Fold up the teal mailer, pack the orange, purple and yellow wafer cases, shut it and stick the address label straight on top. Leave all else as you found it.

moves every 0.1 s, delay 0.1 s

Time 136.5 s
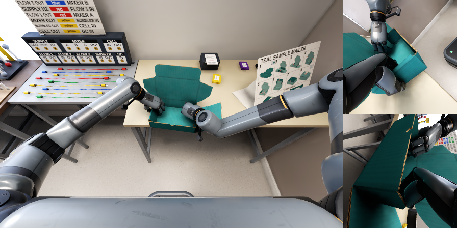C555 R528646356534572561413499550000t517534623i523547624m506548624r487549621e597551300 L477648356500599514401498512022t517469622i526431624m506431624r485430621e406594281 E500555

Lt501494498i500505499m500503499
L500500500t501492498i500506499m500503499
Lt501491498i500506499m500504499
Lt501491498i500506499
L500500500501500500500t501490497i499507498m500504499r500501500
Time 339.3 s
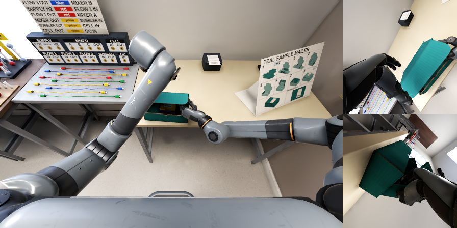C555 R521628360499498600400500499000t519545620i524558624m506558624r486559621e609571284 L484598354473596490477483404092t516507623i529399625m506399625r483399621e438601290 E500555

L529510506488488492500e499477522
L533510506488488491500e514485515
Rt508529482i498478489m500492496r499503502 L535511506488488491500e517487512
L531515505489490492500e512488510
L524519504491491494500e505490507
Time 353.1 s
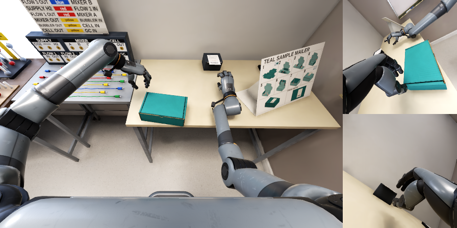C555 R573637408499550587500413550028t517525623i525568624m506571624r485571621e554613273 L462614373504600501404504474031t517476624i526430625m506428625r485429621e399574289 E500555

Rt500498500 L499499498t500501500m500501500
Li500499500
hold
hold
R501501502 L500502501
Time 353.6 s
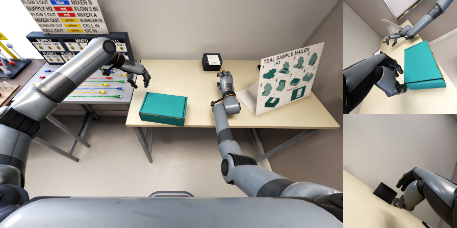C555 R573637409500550586500414550031t517523623i526571625m506570625r485571621e554613273 L461614374504600501403504474031t517477624i526429625m506429625r485429621e399574290 E500555

L500501501
hold
hold
R500500500
hold
B504500500
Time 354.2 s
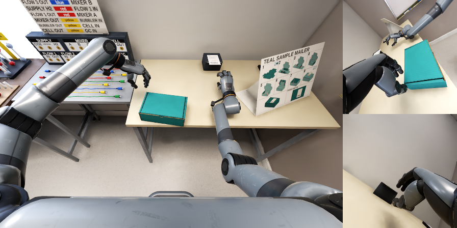C555 R574637409500550586500414550031t517523623i526571625m506570625r485571621e554613274 L461614374504600501403504474032t517477624i526429625m506429625r485429621e399574290 E500555

B515500500
B529500500
B542500500
B549500500
B549500501
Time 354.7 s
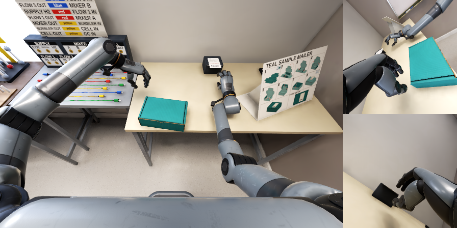C555 R574636409500550587500413550031t517523623i526571625m506570625r485571621e554613278 L461614374504600502403504474032t517477624i526429625m506429625r485429621e399575293 E500555

B542500501
B531500501
B516500500
hold
hold
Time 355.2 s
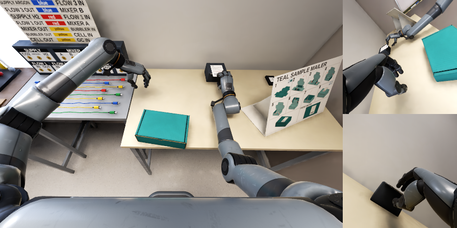C555 R574637409500551586500414551031t517523623i526571625m506570625r485571621e555613273 L461615374504600501403504474032t517477624i526429625m506429625r485429621e399574288 E500555

hold
hold
hold
R500501508r500498500
R501499513t500504500i500497500m500498500r500496500
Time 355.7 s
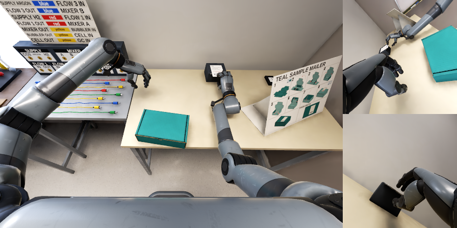C555 R574637409500550586500414550031t517523623i526571625m506570625r485571621e555612275 L461614374504600501403504474032t517477624i526429625m506429625r485429621e399574289 E500555

R501498515t500501500i500498500r500498500
R501500515t500501500m500499500r500496500
R500500516500501500500t500505499i500497499m500498499
R501499515t500503500i500497500m500497500
R500499509t500502500i500498500m500499500
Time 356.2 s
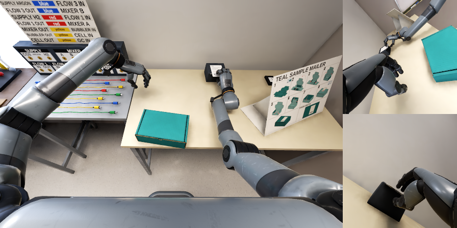C555 R574637417500550587500413550026t517526623i525568624m506569624r486566621e555607284 L461614374504600501403504474032t517477624i526429625m506429625r485429621e399574290 E500555

Rt500499501m500499501
Rt500501500i500499500m500499500
R500499500t500506499i500496499m500498499r500496500
Rt500504500i500496500m500495500
Ri500496500r500495500
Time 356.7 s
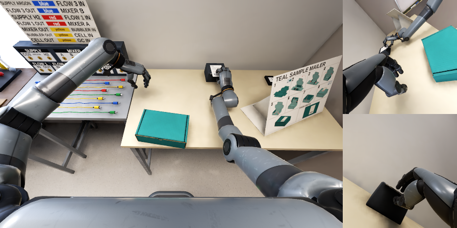C555 R574637419500550587500413550020t517529623i525565624m506566624r486565621e556604287 L461614374504600501403504474032t517477624i526429625m506429625r485429621e399575290 E500555

Rt500502501i500497501m500496501r500495500
Rt500503500i500496500m500495500r500495500
Rt500504500i500495500m500494500r500495500
Rt500504500i499494500m500499499r500495500
Rt500504500i500500499m500500499r500497500
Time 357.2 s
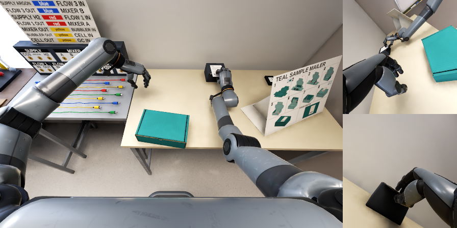C555 R574636420500550587500413550008t517534623i525559625m506559626r487557621e556604287 L461614374504600501403504474032t517477624i526429625m506429625r485429621e399574290 E500555

Rt500504500i500501499r500501500
Rt500504500
Rt500504500
Rt500503499i500498500m500498500r500498499
Rt501507497i500494498m500496498r500497499
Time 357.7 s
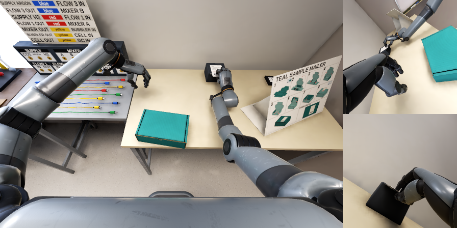C555 R574636419500550587500413550005t517539624i525560624m506560625r486558621e556604287 L462614374504600501403504474032t517477624i526429625m506429625r485429621e399574290 E500555

Rt501510496i499492498m500495498r500496499
hold
hold
R500497497i499493497m500496498r500496498
R500492495
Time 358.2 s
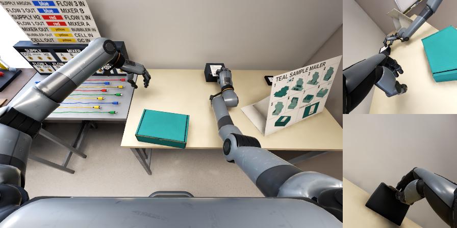C555 R574636420500550587500413550000t517542622i524558624m506559624r487556621e556604287 L462614374504600501403504474032t517477624i526429625m506429625r485429621e399575290 E500555

R500485492t501508497
R500477490i500495499m500498500r500499500
R500471490m500497500
R500469492
R500469493m500497499
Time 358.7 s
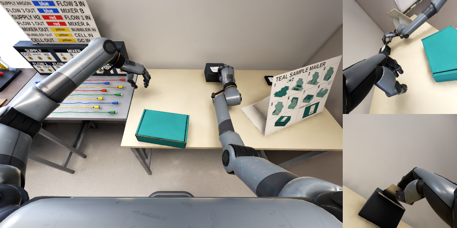C555 R574625416500550586500414550000t517543622i524555624m506557624r487554620e556611278 L462614374504600501403504474032t517477624i526429625m506429625r485429621e399575290 E500555

R500471494t502508497i500495498
R500482496
R500493498
hold
hold
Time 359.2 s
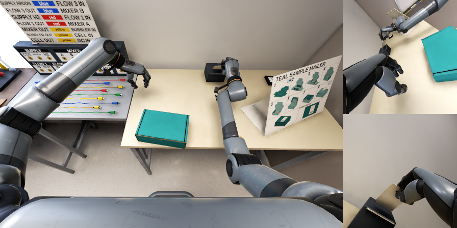C555 R574615413500550586500414550000t517543622i524555624m506556624r487554620e558613274 L461614374504600501403504474032t517477624i526429625m506429625r485429621e399575290 E500555

B499500500
B491500500
B476500500
B461500499
B452500499
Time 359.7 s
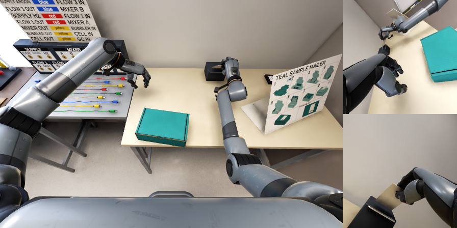C555 R574617412500551586500414551000t517543622i524555624m506556624r487554620e558613271 L461615373504600500403503474032t517477624i526429625m506429625r485429621e399574287 E500555

B449500499
B454500499
B466500500
B483500500
hold
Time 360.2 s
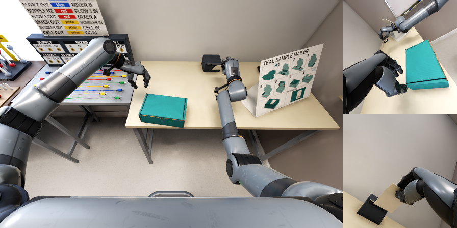C555 R574614414500549587500413549000t517543622i524555624m506556624r487554620e558613277 L461613375504600502403504474032t517477624i526429625m506429625r485429621e399575293 E500555

hold
hold
hold
hold
hold
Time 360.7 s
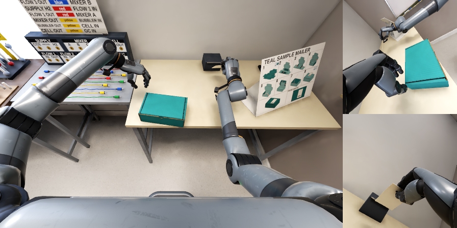C555 R574615413500550587500413550000t517543622i524555624m506556624r487554620e558613274 L461614374504600501403504474032t517477624i526429625m506429625r485429621e399574290 E500555

hold
hold
hold
Rt501507498m500497499
hold
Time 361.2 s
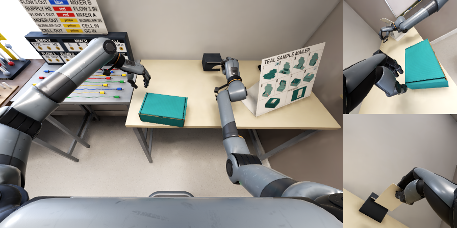C555 R574616413500550586500414550000t517543622i524555624m506556624r487554620e558613274 L461614374504600501403504474032t517477624i526429625m506429625r485429621e399574289 E500555

Re496499501
hold
Re492499503
R492496492499498500500 L500500500500501500500
R476489479497494500500 L501500500500503500500
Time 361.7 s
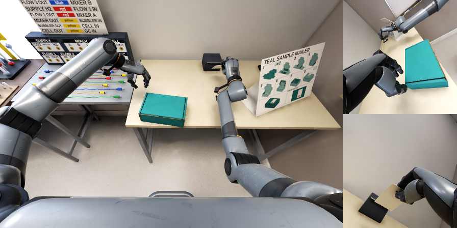C555 R574615413501550587500413550000t517543622i524555624m506556624r487554620e556612275 L461614374504600501403504474032t517477624i526429625m506429625r485429621e399574290 E500555

R465483469496491499500 L502500500500505500500
R460483465496489499500 L502500499500505500500
R458485466496490500500 L502500500500505500500
R457487467496491500500 L501501501500505500500
R456489467497493500500e530495484 L501501501500505500500
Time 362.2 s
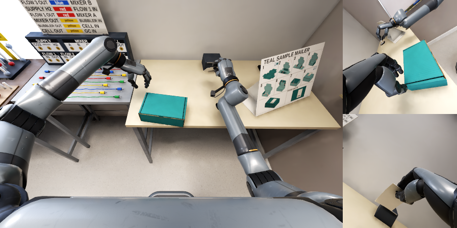C555 R553607396488556582491417556000t517543622i524555624m506556624r487554620e579616258 L462614374504600501402504483032t517477624i526429625m506429625r485429621e401574292 E500555

R455491468 L501501501500504500500
R453494469501500500500 L501501501500504500500
R452497469503504500500e458517476 L501501500500505500500
R452500471505507500500e450515474 L501501500500505500500
R453503474506509500500e456510478 L501501501500505500500
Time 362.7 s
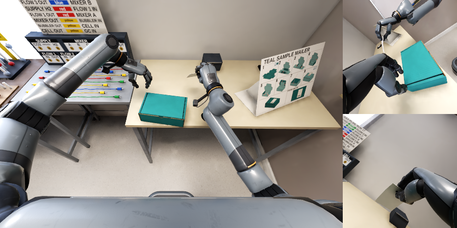C555 R531604380487556581490417555000t517543622i524555624m506556624r487554620e573620249 L463615375504600500400504491032t517477624i526429625m506429625r485429621e404574294 E500555

R454506476507510500500e476504489 L501501501500504500500
R452506475508511500500e495500503 L502500501500504500500
R450506474508511500500m500496498e500498515 L502500501500505500500
R450506473508512500500e493497523 L502501501500505500500
R454510472508511500500e490496524 L501501501500505500500
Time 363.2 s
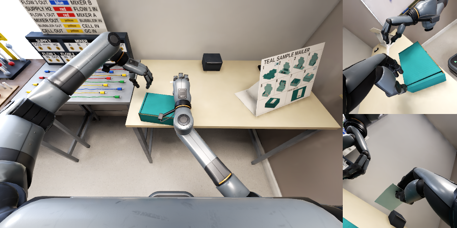C555 R503606365505544590501410544000t517543622i524555624m506556624r487554620e560622249 L464616375504600500400504501032t517477624i526429625m506429625r485429621e407574297 E500555

R465521470508507500500e491498514 L501501501500505500500
R478526474506504499500e493500503 L501501500500504500500
R491517486 L502500500
R499505496500501500500
hold
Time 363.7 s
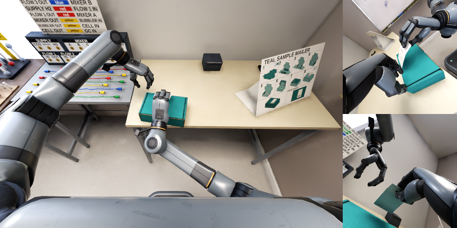C555 R490614353515533593505406533000t517543623i524555624m506556624r487554620e557621252 L464616376504600500400504507032t517477624i526429625m506429625r485429621e409573298 E500555

hold
hold
hold
L500499499
L500499498
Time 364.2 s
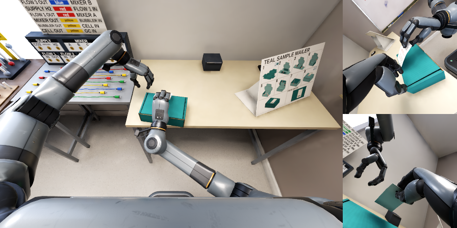C555 R490614353515534593506406533000t517543623i524555624m506556624r487554620e557621252 L464616375504600500400504507032t517477624i526429625m506429625r485429621e409573298 E500555

L500499499
hold
hold
R501508501 L514506499t500499500i500501500m500501500r500501500
R501516502 L527512498501500501500t500496500i500502500r500502500
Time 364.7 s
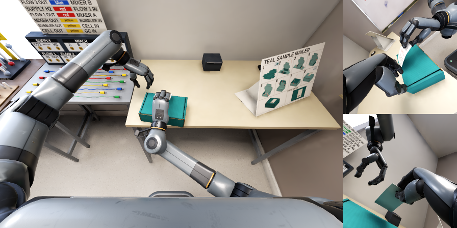C555 R490614353515534593505406534000t517543623i524555624m506556624r487554620e557621252 L464616375504600500400504507032t517477624i526429625m506429625r485429621e409573298 E500555

R501518502 L533515498t500498500m500502500r500502500
R500516500 L533514498t501494499i500503500
R500514498 L531514496500500500500t501487497i499507498m500504499
R499513497 L530515494t500501500i500501500m500501500
R499513497 L530515492i500498500
